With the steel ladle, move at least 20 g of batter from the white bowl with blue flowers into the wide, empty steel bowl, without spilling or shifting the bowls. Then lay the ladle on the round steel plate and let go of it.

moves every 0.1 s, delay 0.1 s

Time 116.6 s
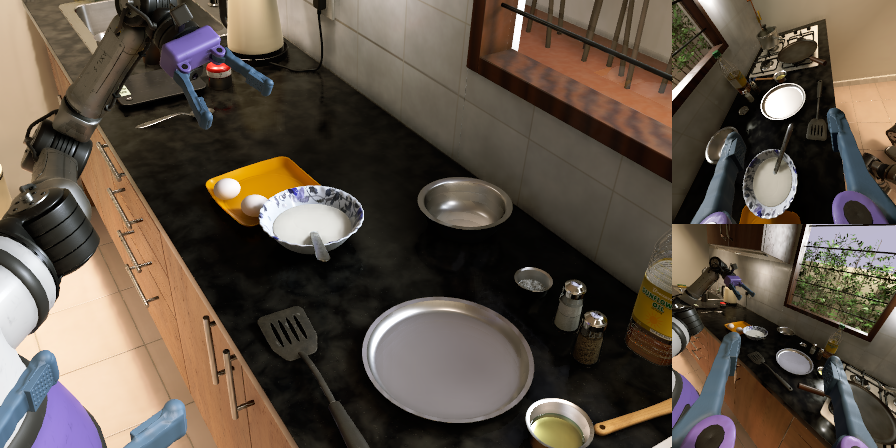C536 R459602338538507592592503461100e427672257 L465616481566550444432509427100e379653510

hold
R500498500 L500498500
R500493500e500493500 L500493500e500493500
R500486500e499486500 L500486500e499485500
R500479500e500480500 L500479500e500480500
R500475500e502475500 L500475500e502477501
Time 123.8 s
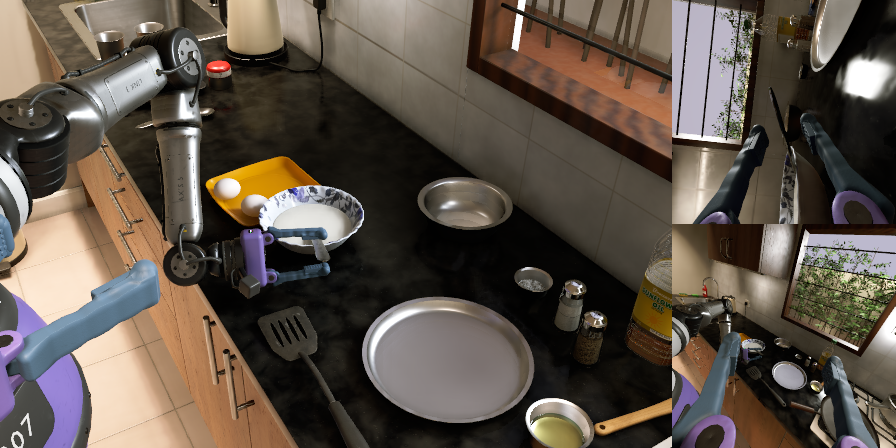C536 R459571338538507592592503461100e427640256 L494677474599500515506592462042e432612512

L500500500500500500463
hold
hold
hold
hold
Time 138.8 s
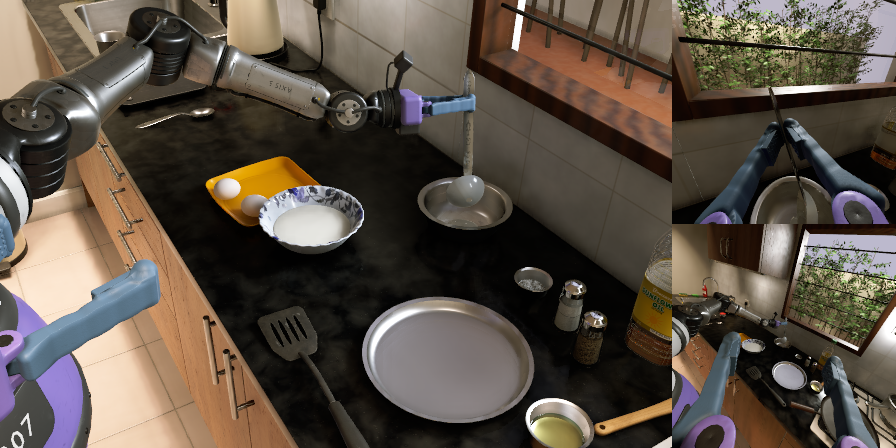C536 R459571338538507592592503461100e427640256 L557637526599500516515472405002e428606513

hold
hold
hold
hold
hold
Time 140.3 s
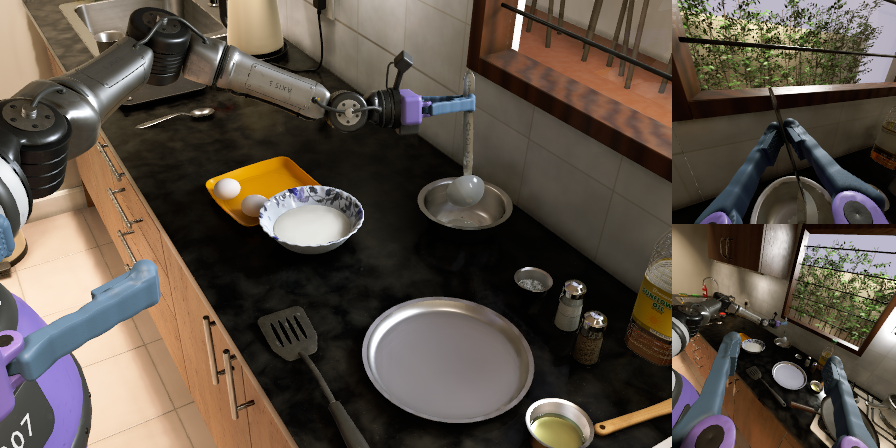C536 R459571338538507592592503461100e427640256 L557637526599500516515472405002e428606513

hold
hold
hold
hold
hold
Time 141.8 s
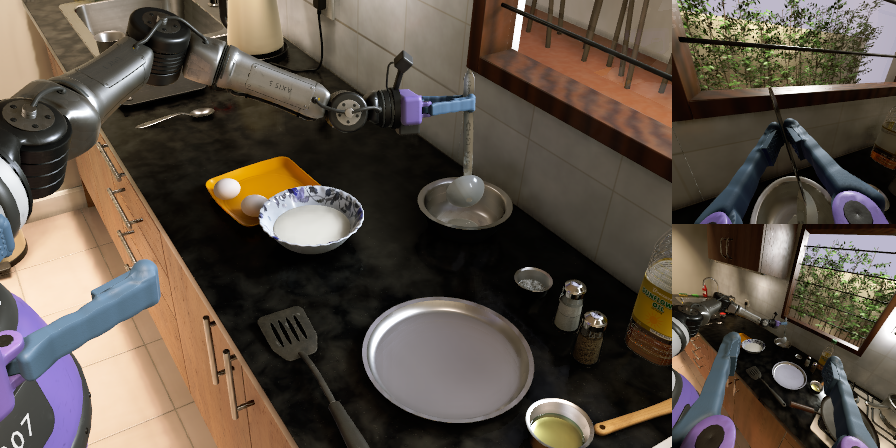C536 R459571338538507592592503461100e427640256 L557637526599500516515472405002e428606513

hold
hold
hold
L501499496502501500500
L502498491506501500500
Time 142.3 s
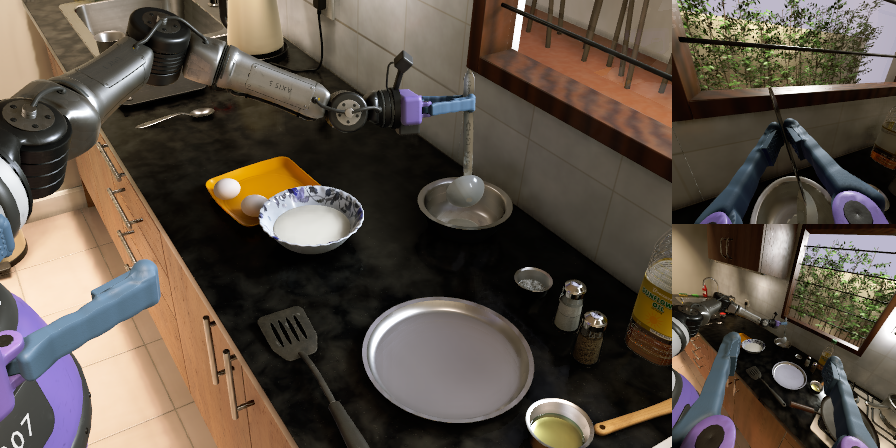C536 R459571338538507592592503461100e427640256 L557636526599500516515473405002e428606513

L502497484510500501500
L502497479514500502500
L503497475516500502500
L504499474517500502500
L504501474518500502500
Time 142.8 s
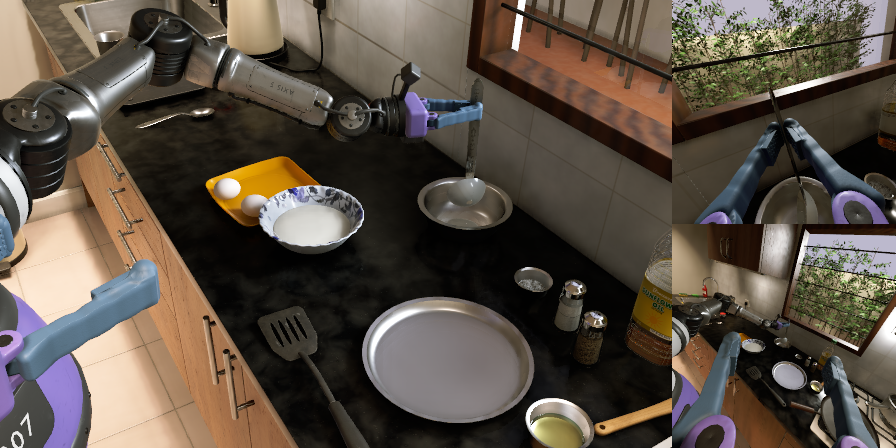C536 R459571338538507592592503461100e427640256 L559635515599500515515496401002e429606513

L504502473518501502500
L503504474518501502500
L503506475518500502500
L503507476518500503500
L504509476518500503500
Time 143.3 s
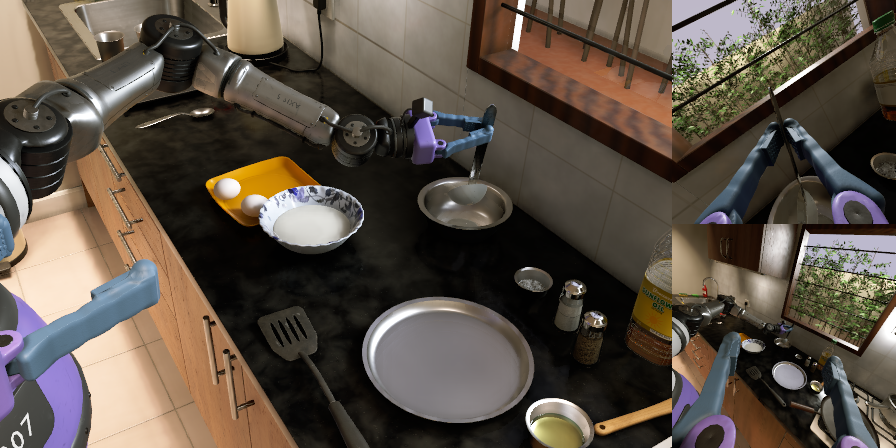C536 R459571338538507592592503461100e427640256 L561637502599499515514527405002e433608512

L503510477518500502500
L503512478518500502500
L502513480518501503500e513503495
L500515481518500503500e512502495
L497515481518500502500e510503495
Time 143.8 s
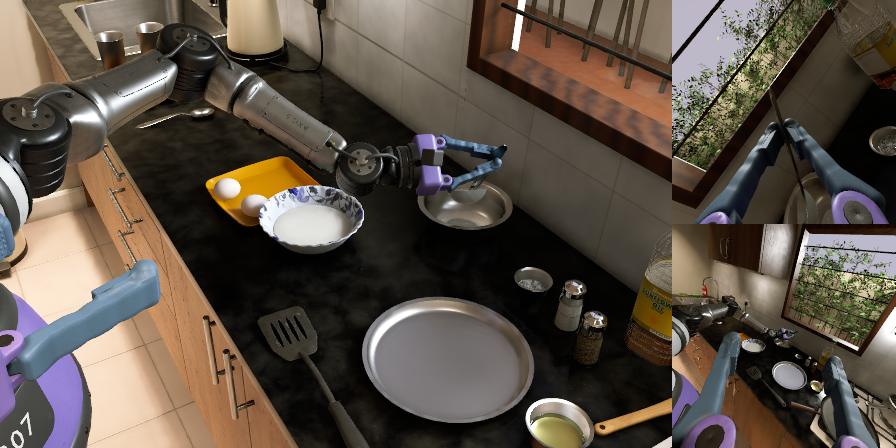C536 R459571339538507592592503461100e427640256 L562644489599500514512562422002e439611509

L492516482518500502500
L479516485516500502500
L465514487514500502500
L456508491509500502500
L451504494504500501500
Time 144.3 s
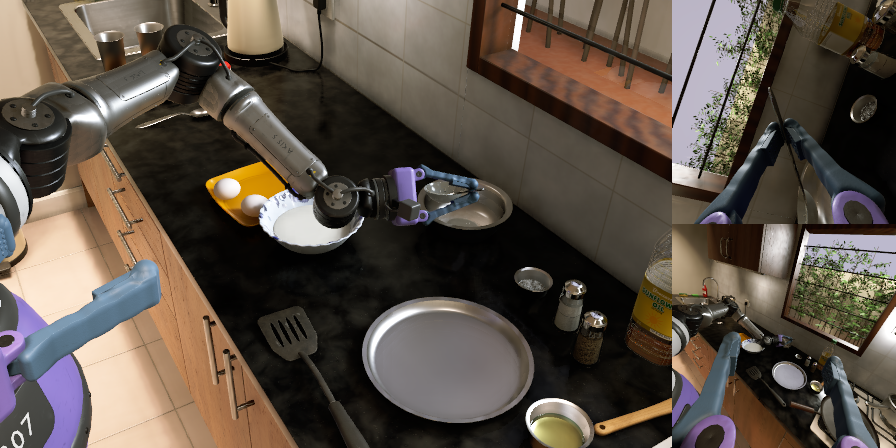C536 R459571338538507592592503461100e427640256 L553652480599500515509582443002e440612509

L449502495502501500500
L449500496
L449499497501500499500
L449500497e473489507
L449500496e473489505
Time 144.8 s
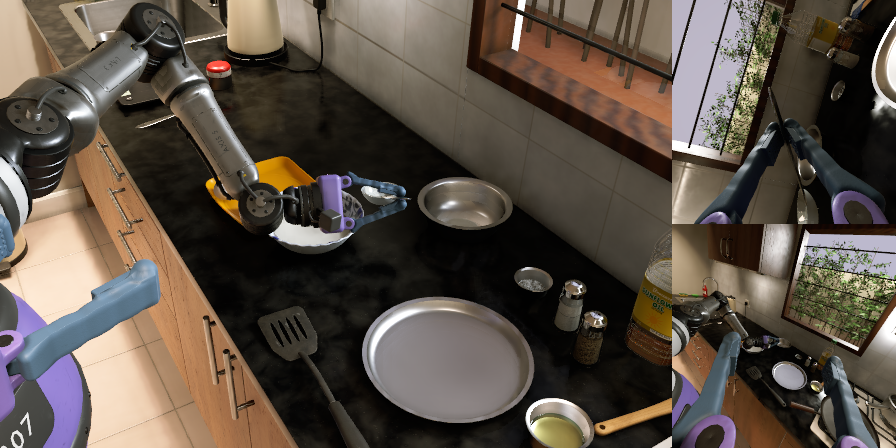C536 R459571338538507592592503461100e427640256 L522653477599500514508585447002e425605514

L449500496500500500500e476487503
L449503497e480488501
L453509498
L470526500498500499500
L488541502
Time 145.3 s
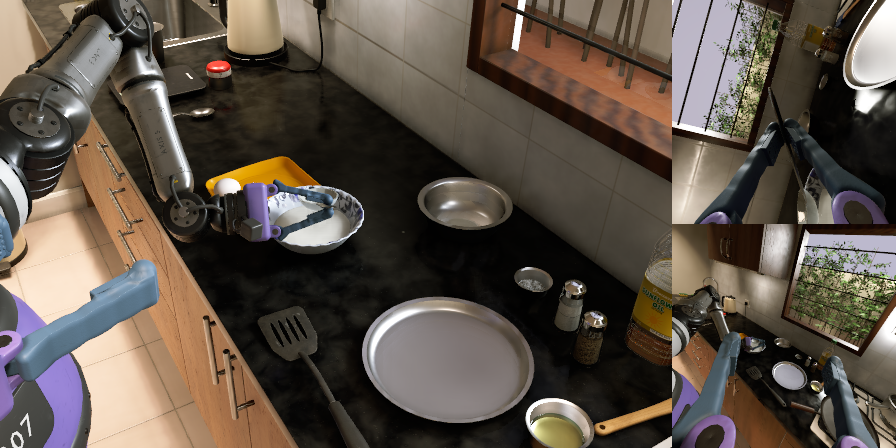C536 R459571338538507592592503461100e427640256 L496657475599500515508585447002e413599516

L498541500504500500500
L500531497511500502500
L500520497511500502500
L500512499507500502500
L500506500504500501500
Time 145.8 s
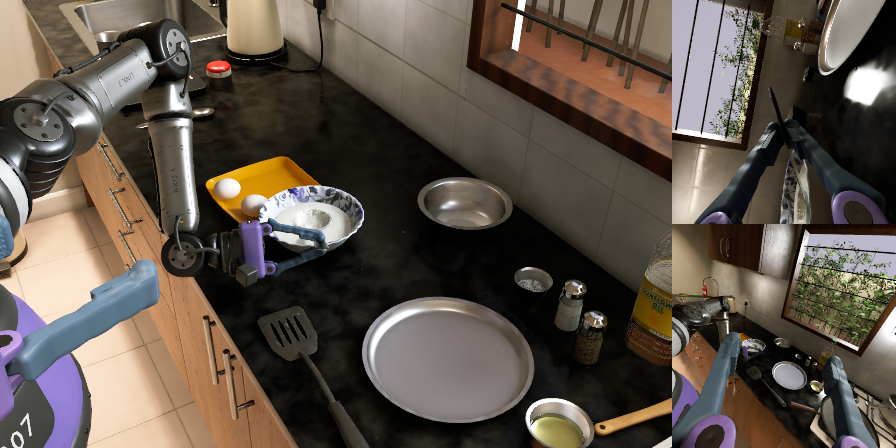C536 R459571338538507592592503461100e427640256 L494673474599499514507590457002e428609513

L500502500
L500500500500500500500
hold
L500495500
L501476499503499501500
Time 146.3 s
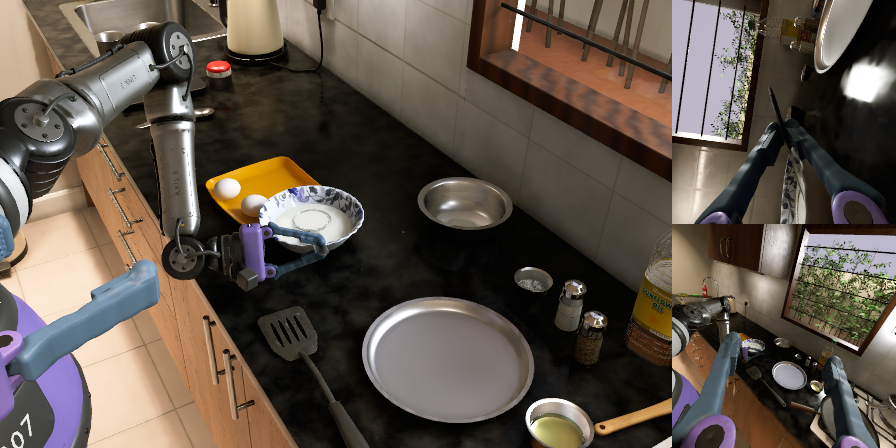C536 R459571338538507592592503461100e427640256 L494674474599500514506591460002e429610513

L501457498505499501500
L500460498
L500474499
L501488500501500500500
hold
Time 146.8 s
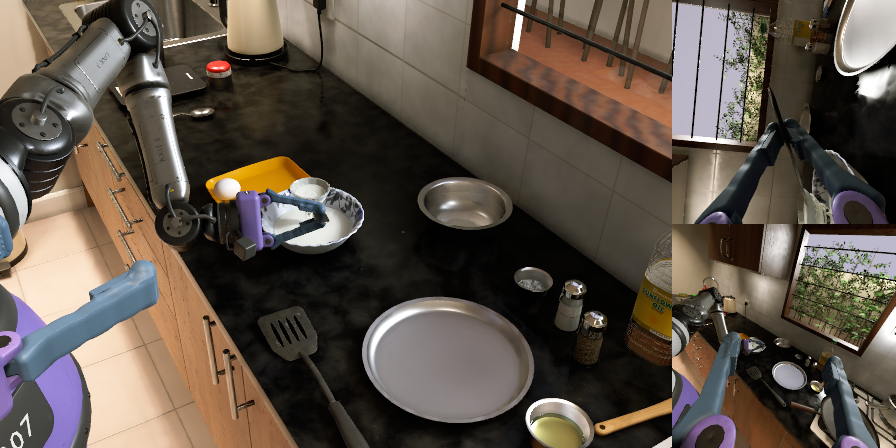C536 R459571338538507592592503461100e427640256 L495658474599500515505593463002e416600515

hold
hold
hold
L500499500
L500498500
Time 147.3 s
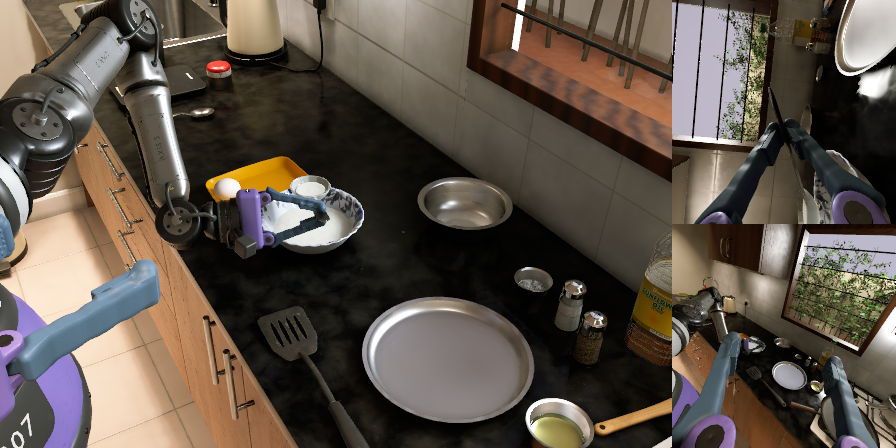C536 R459571339538507592592503461100e427640256 L495658474599500515505593464002e416600515

Le495501501
hold
hold
hold
hold
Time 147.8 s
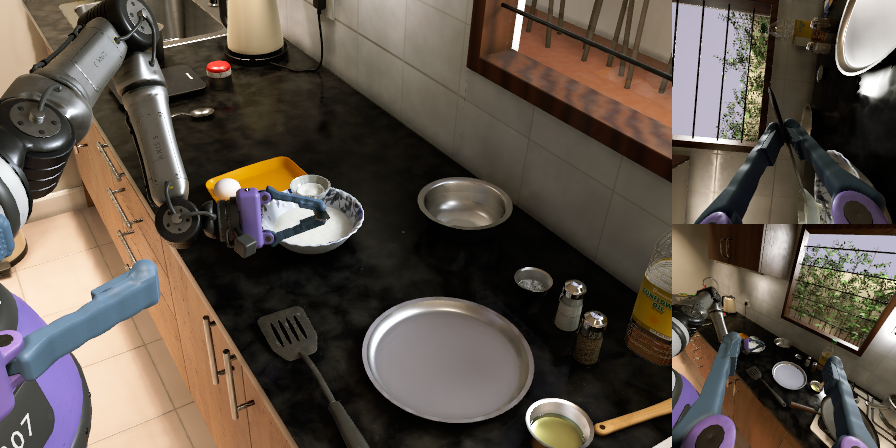C536 R459571338538507592592503461100e427640256 L495657474599500515505593464002e414600516

hold
hold
hold
hold
hold
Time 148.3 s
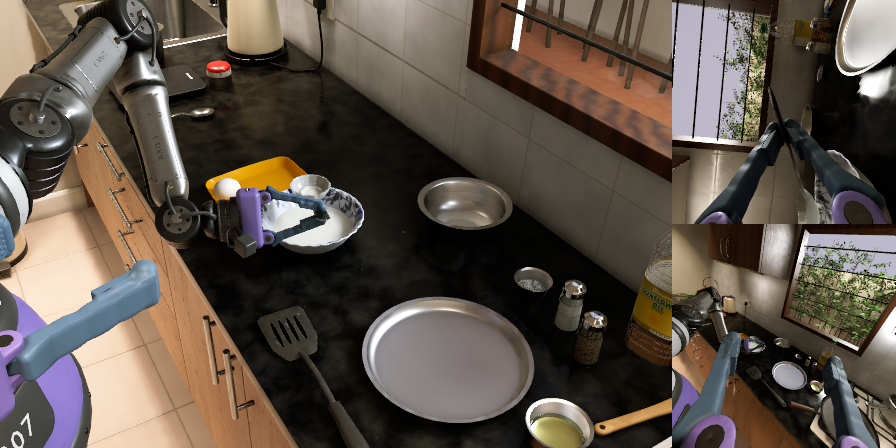C536 R459571338538507592592503461100e427640256 L495657474599500515505593464002e414600516

hold
hold
hold
hold
hold
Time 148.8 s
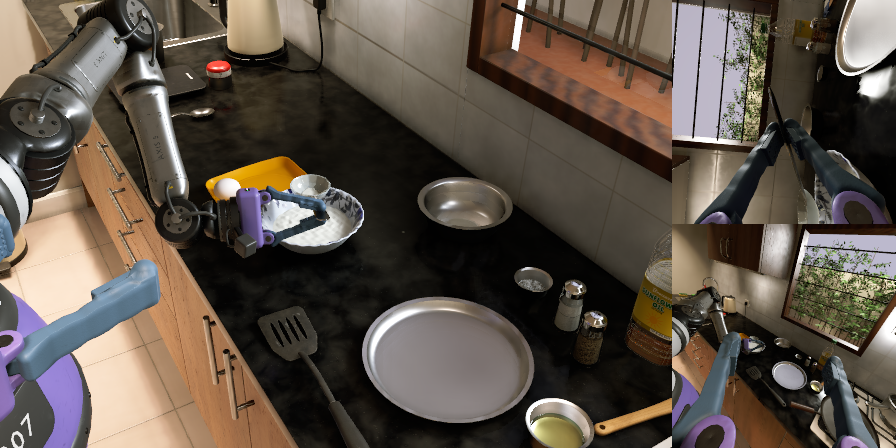C536 R459571338538507592592503461100e427640256 L495657474599500515505593464002e414600516

hold
hold
hold
hold
hold
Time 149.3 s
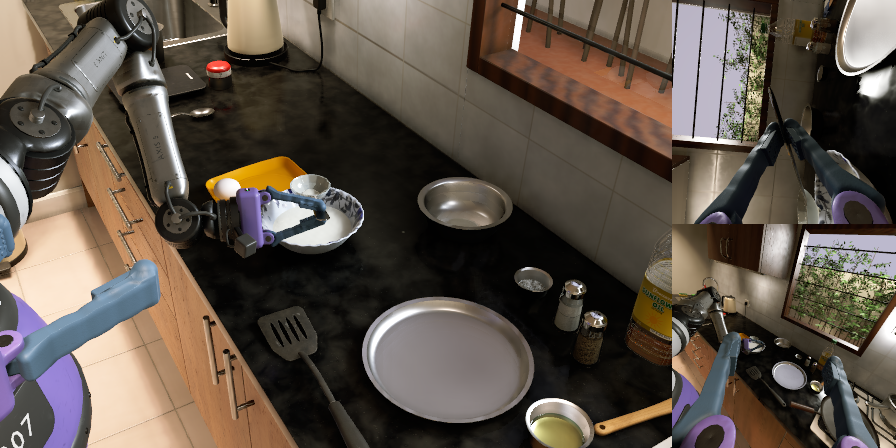C536 R459571338538507592592503461100e427640256 L495657474599500515505593464002e414600516

hold
hold
hold
hold
hold
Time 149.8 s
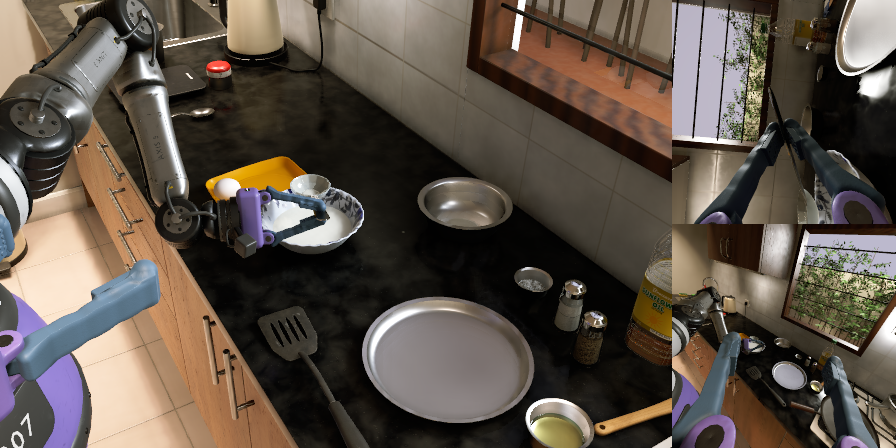C536 R459571338538507592592503461100e427640256 L495657474599500515505593464002e414600516

hold
hold
hold
L500502500498500500500
L499504501496500499500
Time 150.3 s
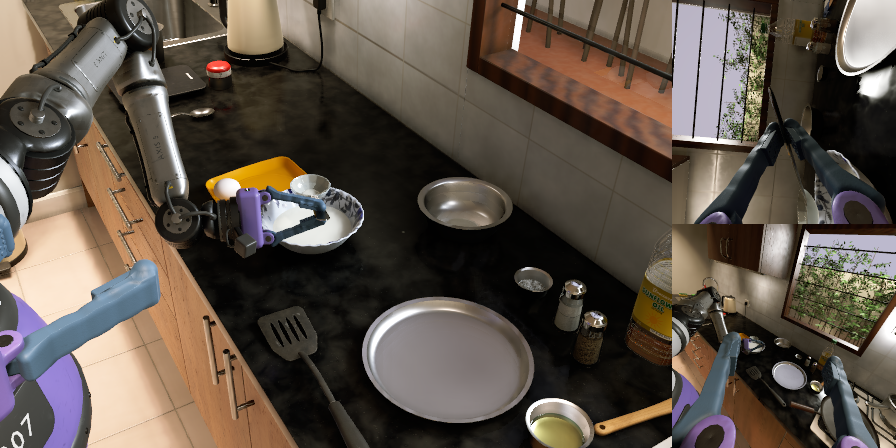C536 R459571338538507592592503461100e427640256 L495657474599500515505593463002e414600516

L499509502492500498500
L500514502490501498500
L500520503491501499500
L499525502495500500500
L499525500503499500500
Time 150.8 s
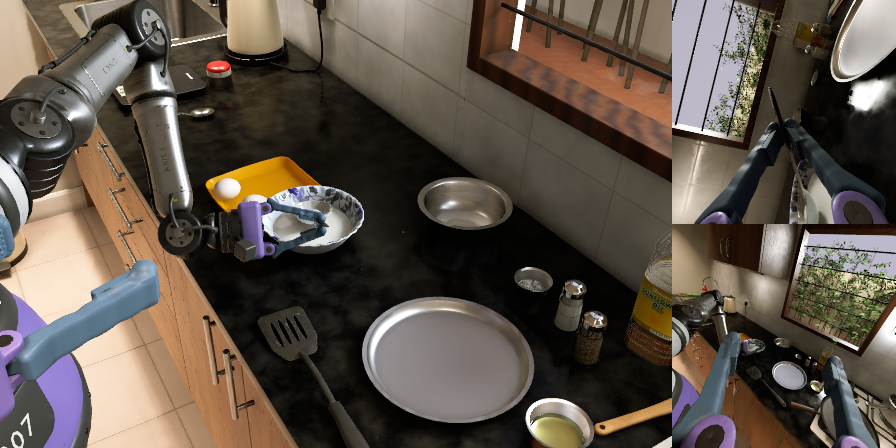C536 R459571338538507592592503461100e427640256 L494665475599500514507586450002e419603515

L500522498509500501500
L500516498509500502500
L500510499506500501500
hold
L500497500
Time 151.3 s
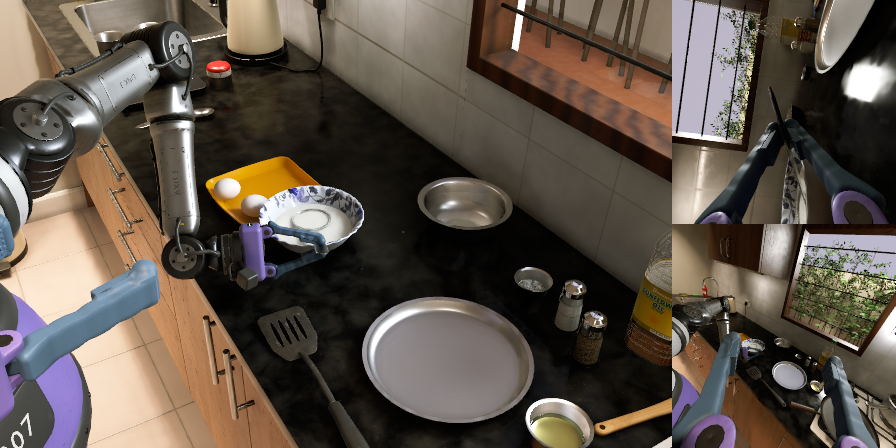C536 R459571338538507592592503461100e427640256 L494674474599500514506591460002e428610513

L500476499503500501500
L500457498505500501500
L500460498
L500474499
L501488500
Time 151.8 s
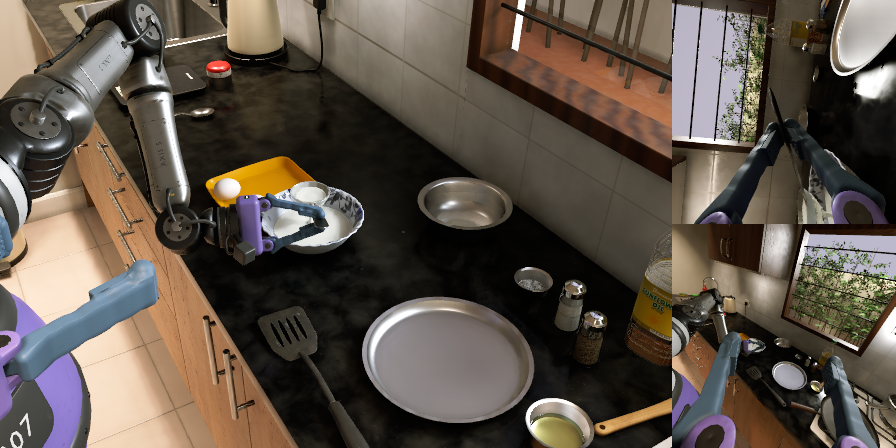C536 R459571338538507592592502461100e427640256 L494660473599500515505593464002e418602515

hold
hold
L499500500
hold
hold
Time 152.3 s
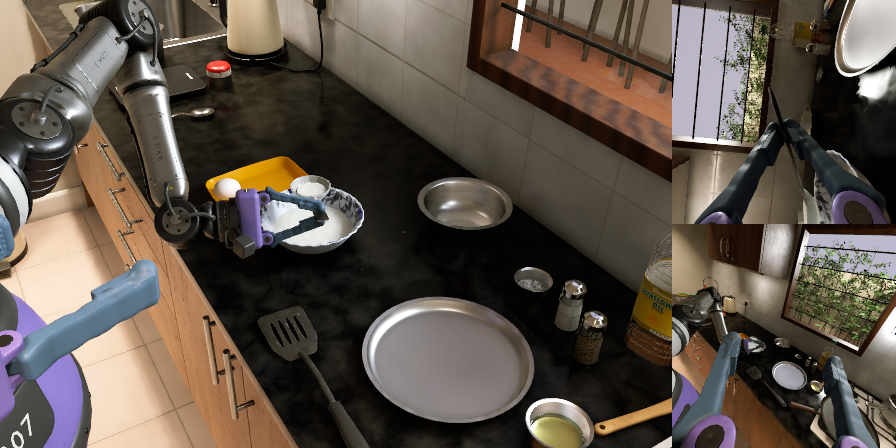C536 R459571338538507592592503461100e427640256 L494658474599500514505593464002e415600515

hold
L500500500501500500500
hold
hold
hold
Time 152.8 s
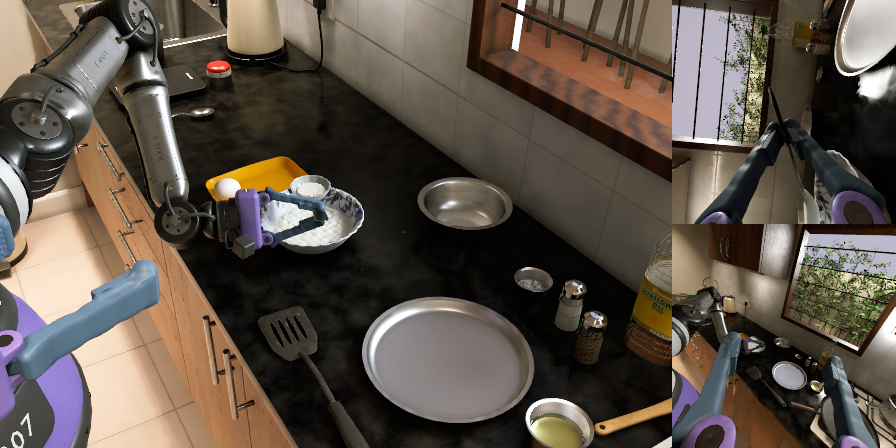C536 R459571338538507592592503461100e427640256 L494658474599500514505593464002e415600515

hold
hold
hold
hold
hold
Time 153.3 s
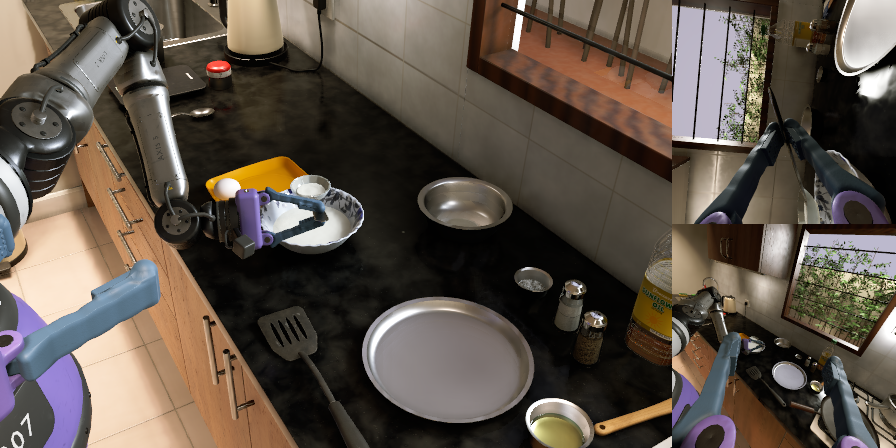C536 R459571338538507592592503461100e427640256 L494658474599500514505593464002e415600515

hold
hold
hold
hold
hold
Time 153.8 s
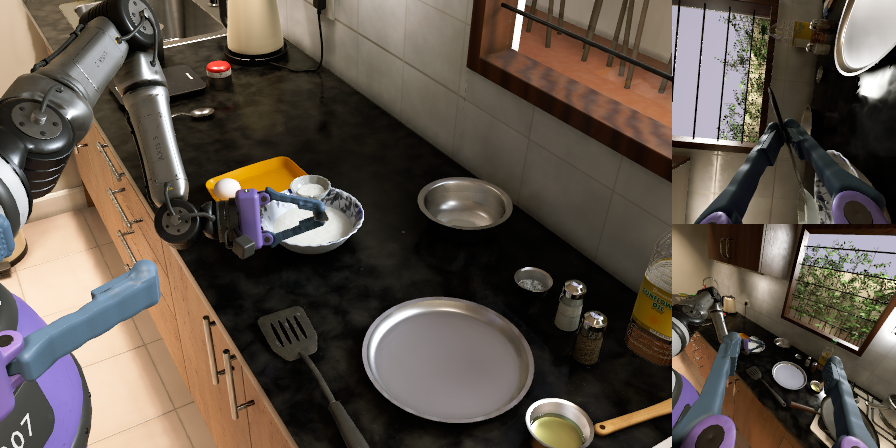C536 R459571338538507592592503461100e427640256 L494658474599500514505593464002e415600515

hold
hold
hold
hold
hold
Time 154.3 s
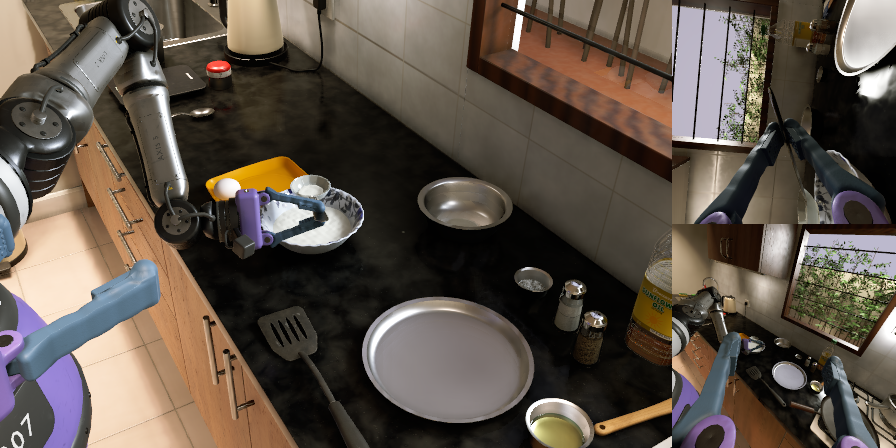C536 R459571338538507592592503461100e427640256 L494658474599500514505593464002e415600515

hold
hold
hold
hold
hold
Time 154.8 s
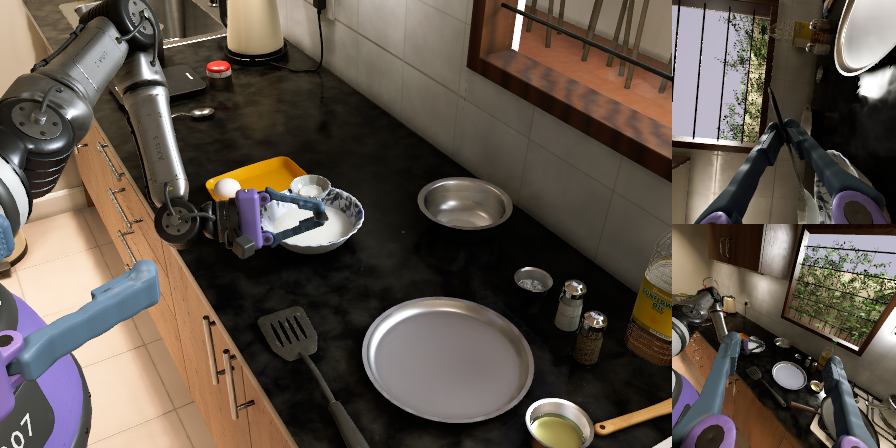C536 R459571338538507592592503461100e427640256 L494658474599500514505593464002e415600515

hold
hold
hold
hold
hold
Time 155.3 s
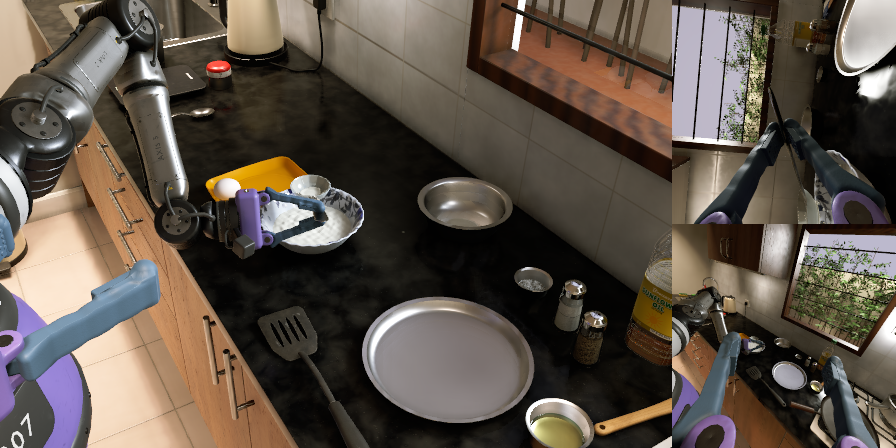C536 R459571338538507592592503461100e427640256 L494658474599500514505593464002e415600515

hold
hold
hold
hold
hold
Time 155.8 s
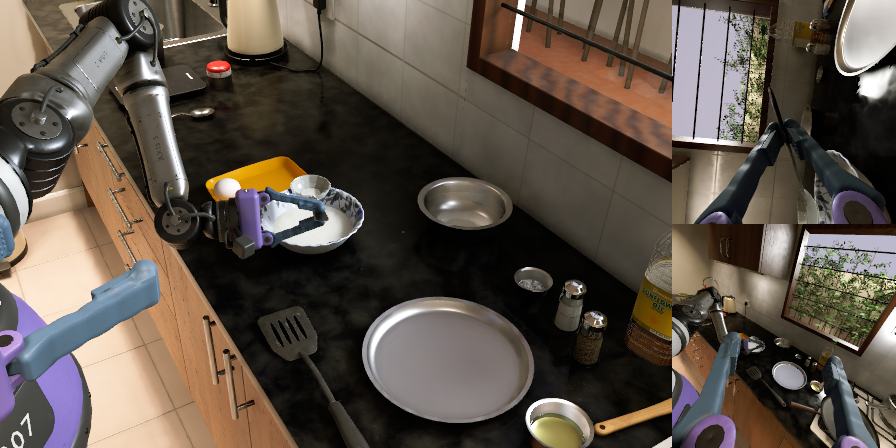C536 R459571338538507592592503461100e427640256 L494658474599500514505593464002e415600515

hold
hold
hold
hold
hold
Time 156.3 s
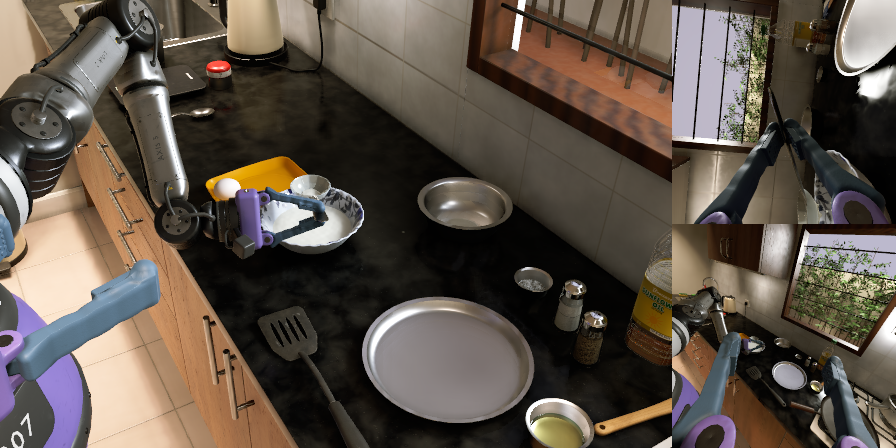C536 R459571338538507592592503461100e427640256 L494658474599500514505593464002e415600515

hold
hold
hold
hold
hold
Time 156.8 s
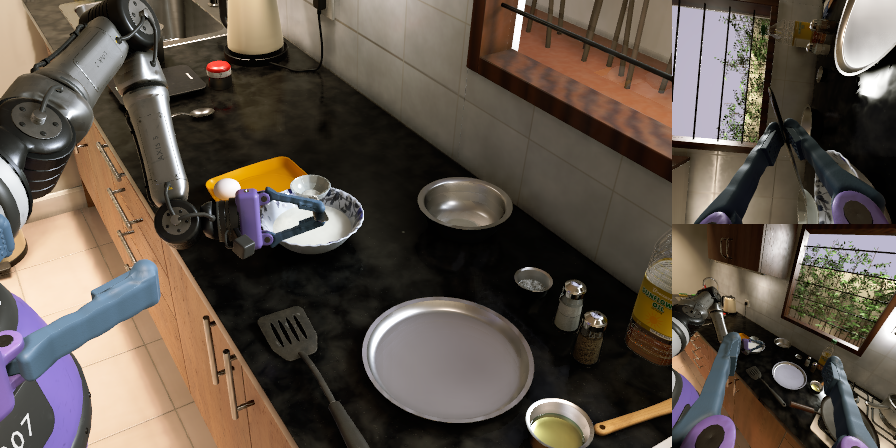C536 R459571338538507592592503461100e427640256 L494658474599500514505593464002e415600515

hold
hold
hold
hold
hold
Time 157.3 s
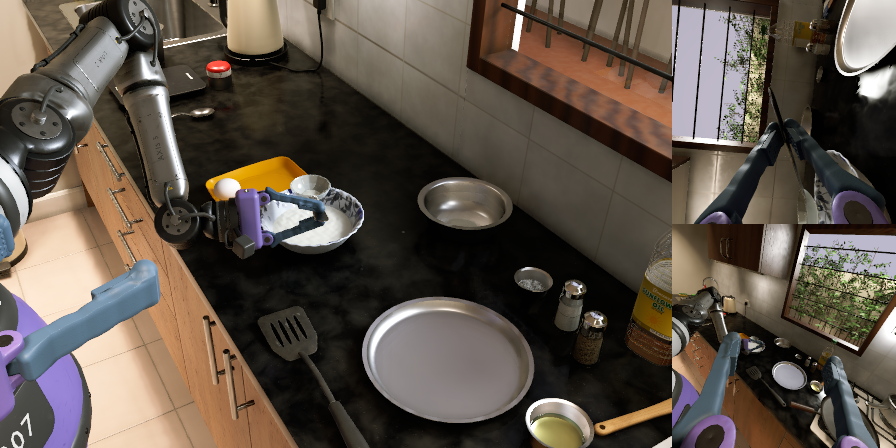C536 R459571338538507592592503461100e427640256 L494658474599500514505593464002e415600515

hold
hold
hold
hold
hold
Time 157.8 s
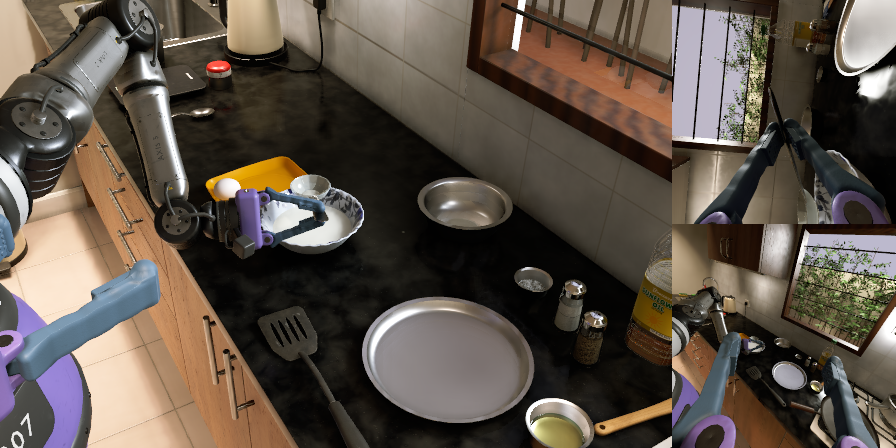C536 R459571338538507592592503461100e427640256 L494658474599500514505593464002e415600515

hold
hold
hold
hold
hold
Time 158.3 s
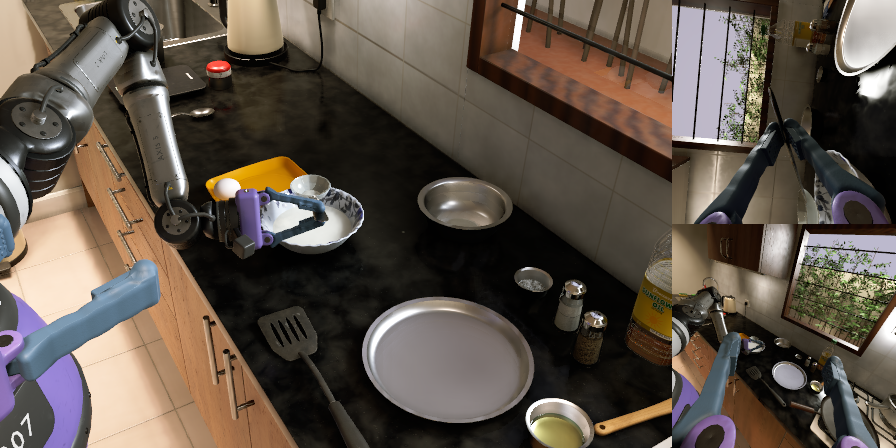C536 R459571338538507592592503461100e427640256 L494658474599500514505593464002e415600515

hold
hold
hold
hold
hold
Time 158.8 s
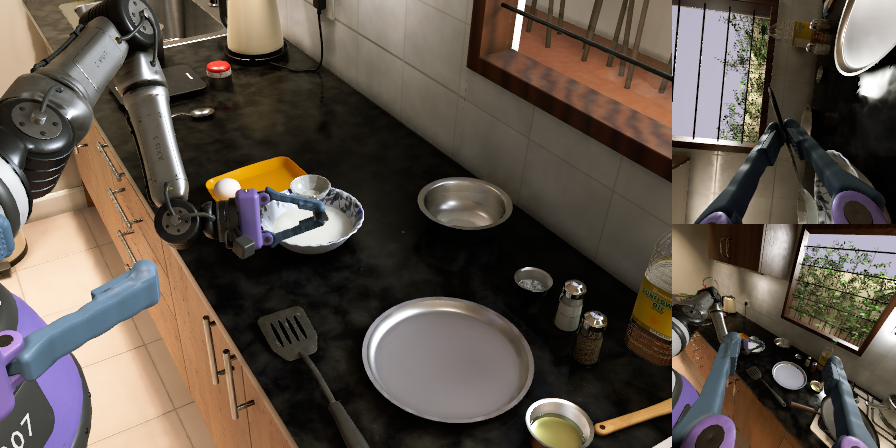C536 R459571338538507592592503461100e427640256 L494658474599500514505593464002e415600515

hold
hold
hold
hold
hold
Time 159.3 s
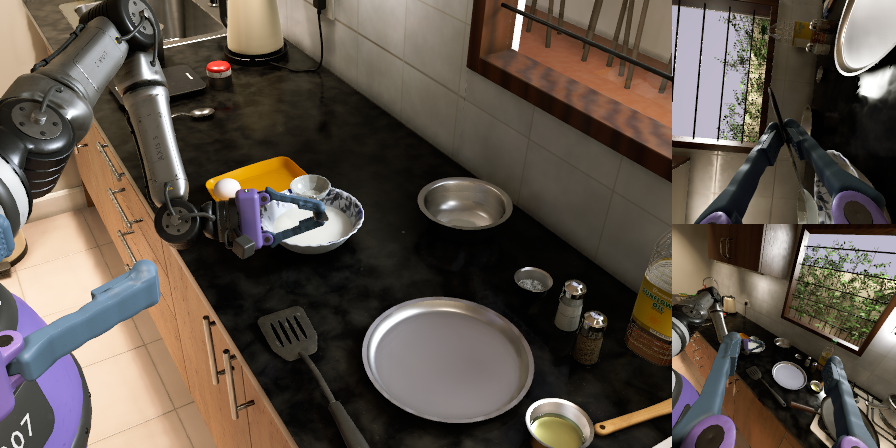C536 R459571338538507592592503461100e427640256 L494658474599500514505593464002e415600515

hold
hold
hold
hold
hold
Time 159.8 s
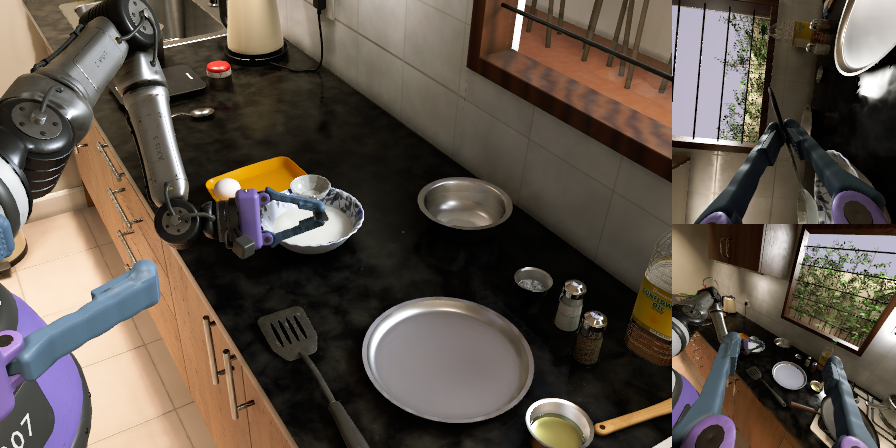C536 R459571338538507592592503461100e427640256 L494658474599500514505593464002e415600515

hold
hold
hold
hold
hold
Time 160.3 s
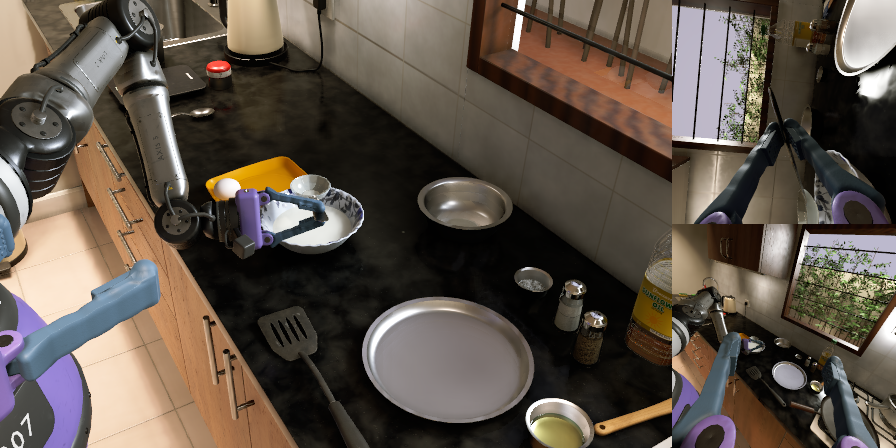C536 R459571338538507592592503461100e427640256 L494658474599500514505593464002e415600515

hold
L500502500498500500500
L500505501496500499500
L500509502492500499500
L500513503489499499500
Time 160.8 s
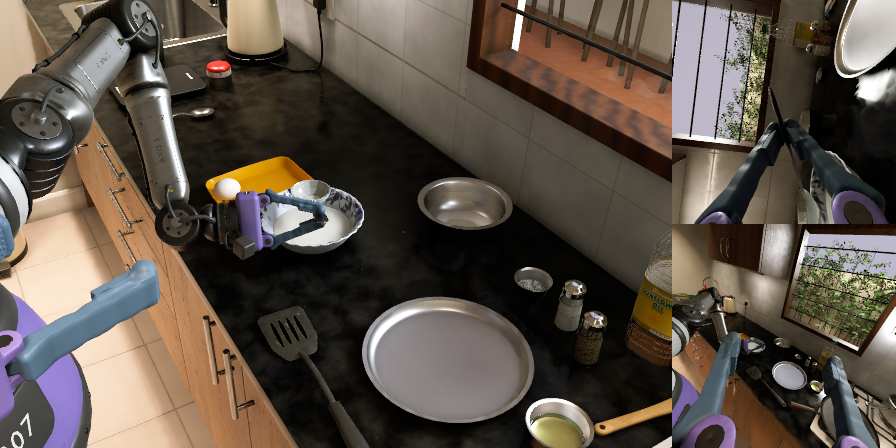C536 R459571338538507592592503461100e427640256 L494659474599500514506591460002e416600515

L500520503491499499500
L500525502495500499500
L500525500503500500500
L500522498510499501500
L500516498509499502500
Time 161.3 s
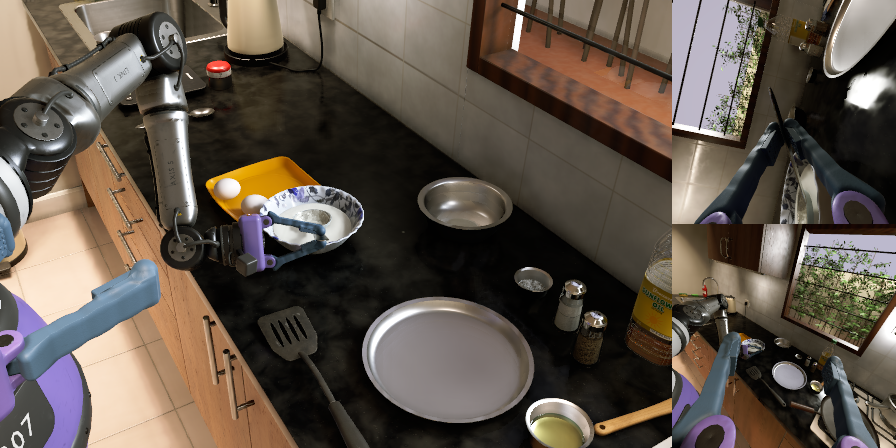C536 R459571339538507592592503461100e427640256 L494671475599499515508588454002e425607514

L500509499505500501500
L500504500503500501500
hold
L500500500500500500500
hold
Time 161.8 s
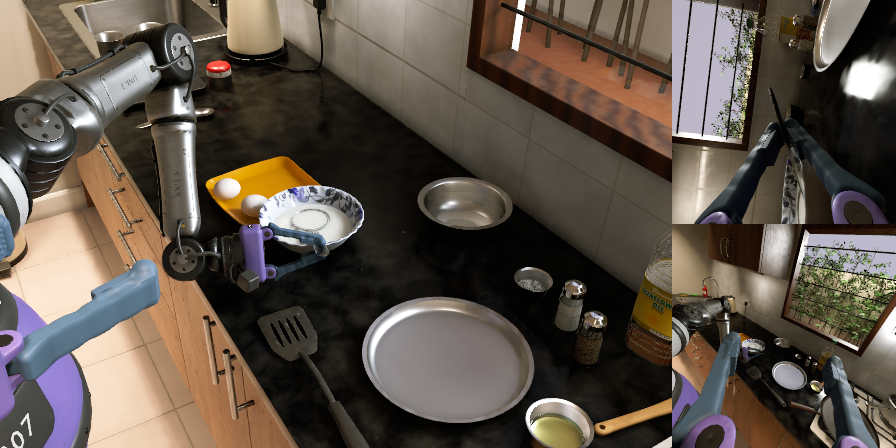C536 R459571338538507592592503461100e427640256 L494675474599500515506592461002e429611513

L500496500
L500476499502501500500
L500457498504501500500
L499460498
L500473499
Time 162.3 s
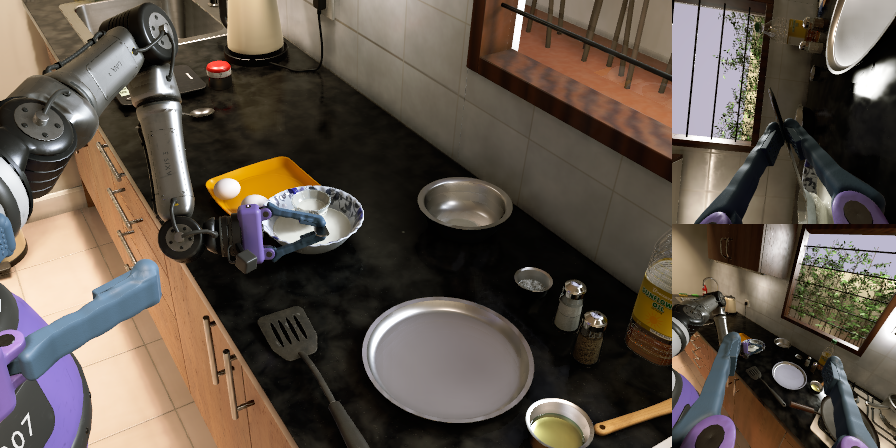C536 R459571338538507592592503461100e427640256 L494663474599500515506593463002e422604515

L501488500
hold
hold
hold
hold
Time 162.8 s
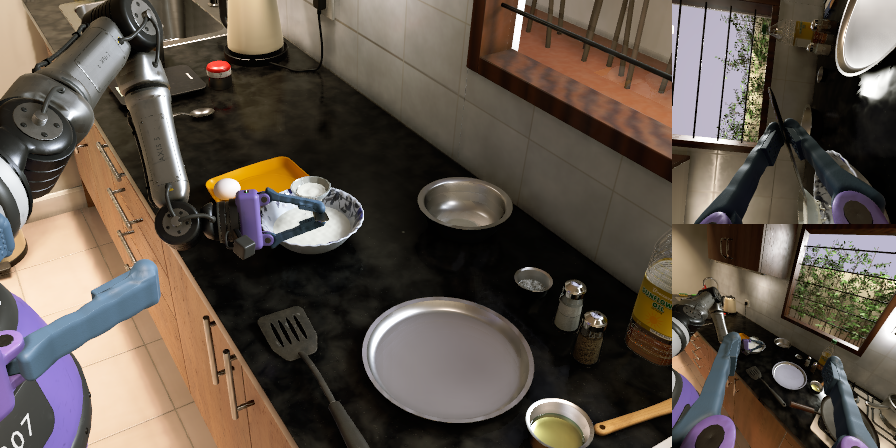C536 R459571338538507592592503461100e427640256 L494658474599499514506593463002e416600515

L500500500
hold
hold
hold
hold
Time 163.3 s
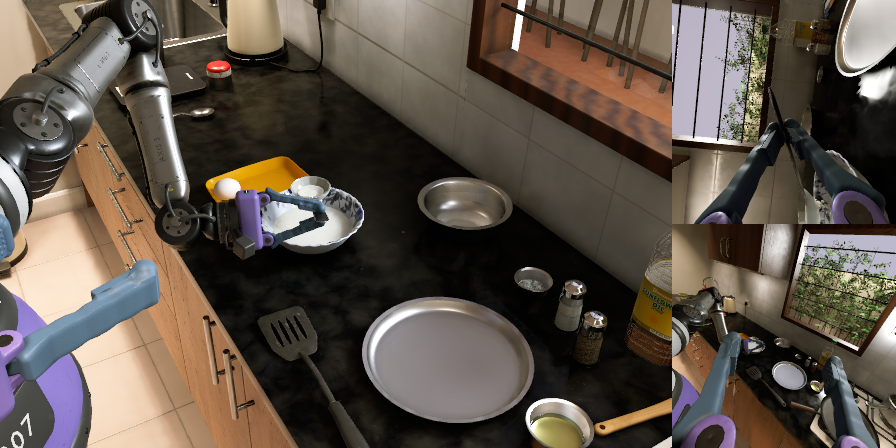C536 R459571338538507592592503461100e427640256 L494658474599499514506593463002e416600515

hold
hold
hold
hold
hold
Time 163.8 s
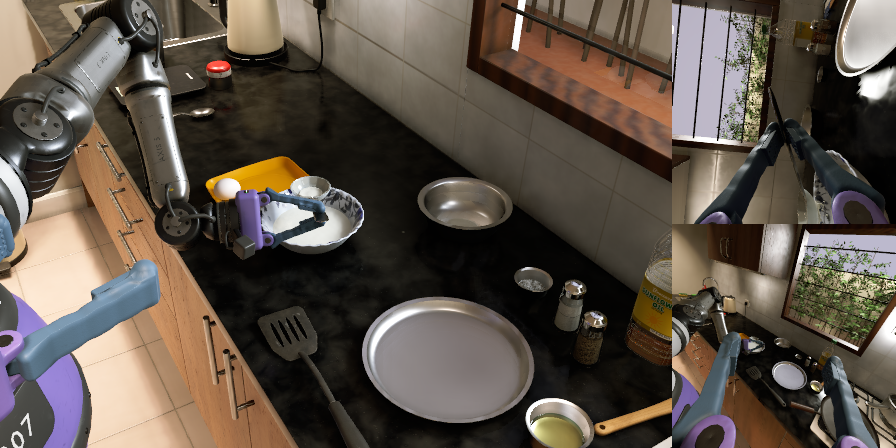C536 R459571338538507592592503461100e427640256 L494658474599499515506593463002e416600515

hold
hold
hold
hold
hold
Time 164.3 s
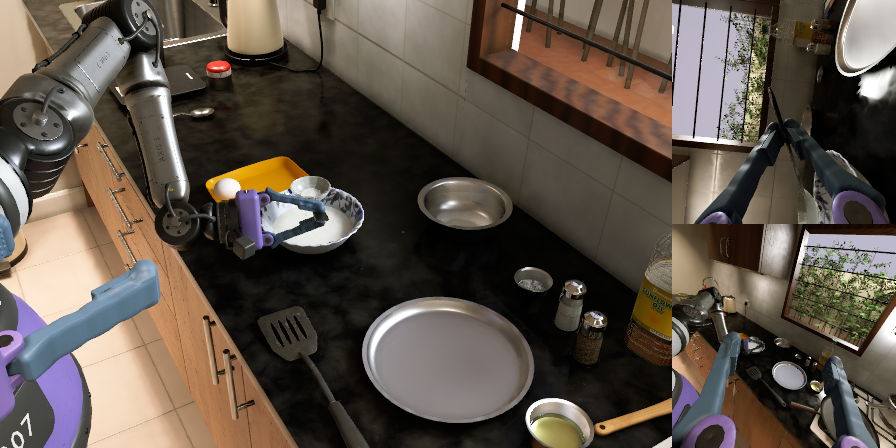C536 R459571338538507592592503461100e427640256 L494658474599499515506593463002e416600515

hold
hold
hold
hold
hold
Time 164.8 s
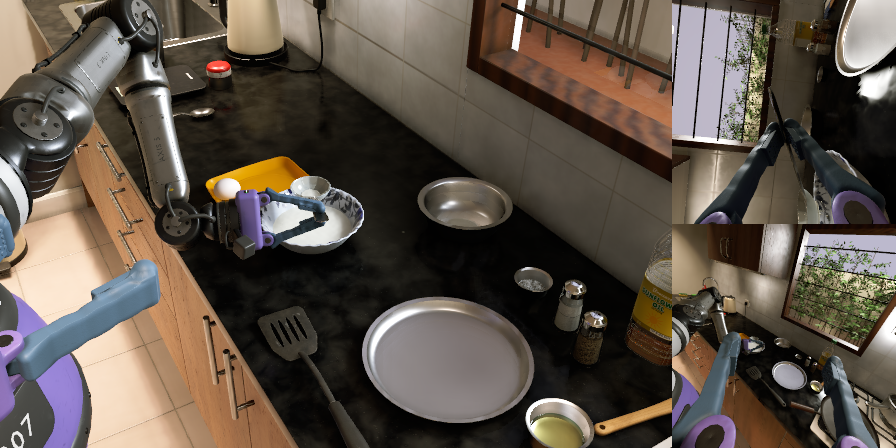C536 R459571338538507592592503461100e427640256 L494658474599499515506593463002e416600515

hold
hold
hold
hold
hold
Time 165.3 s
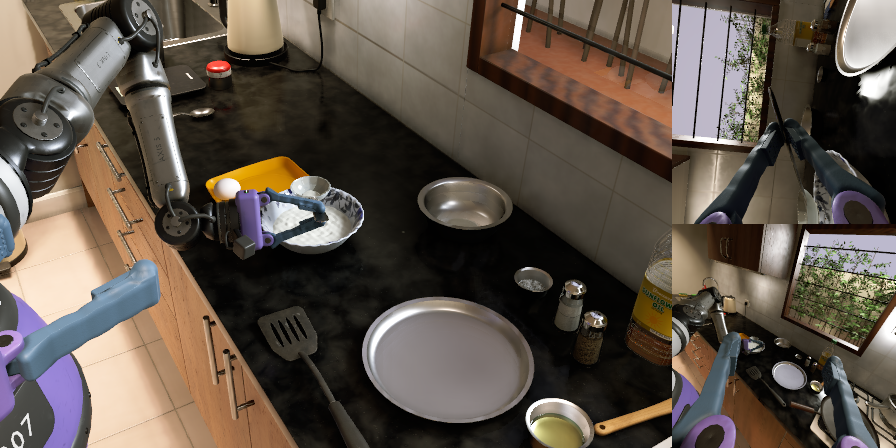C536 R459571338538507592592503461100e427640256 L494658474599499515506593464002e416600515

hold
hold
hold
hold
hold
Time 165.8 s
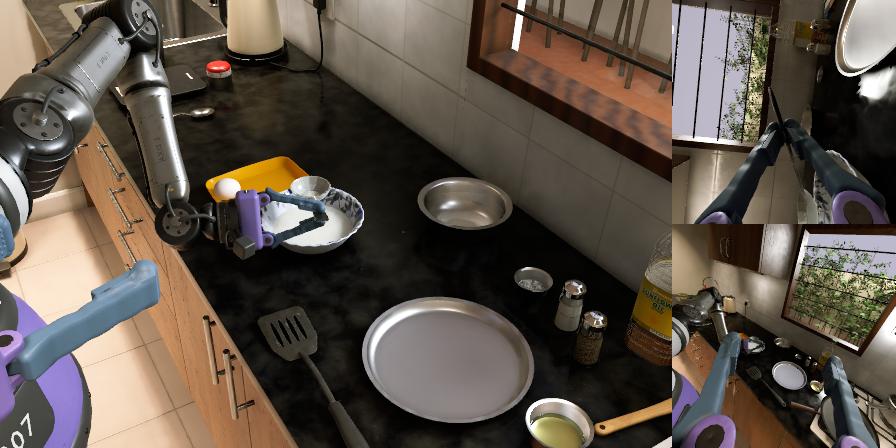C536 R459571338538507592592503461100e427640256 L494658474599499515506593464002e416600515

hold
hold
hold
hold
hold
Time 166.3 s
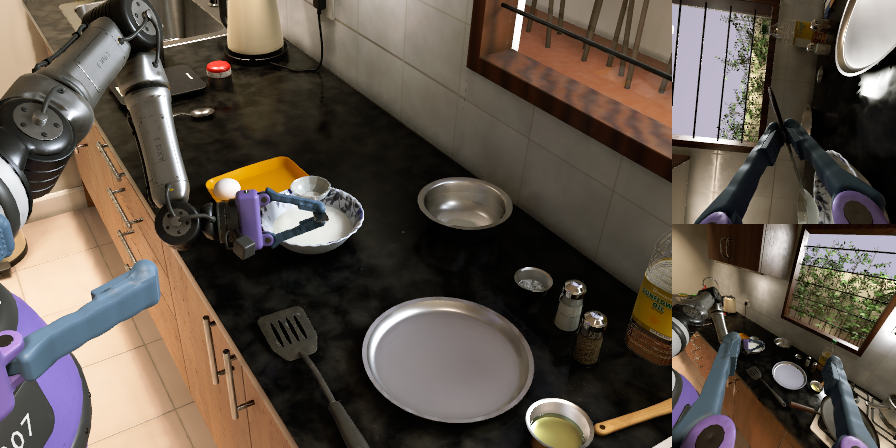C536 R459571338538507592592503461100e427640256 L494658474599499515506593464002e416600515

hold
hold
hold
hold
L500502500498500500500
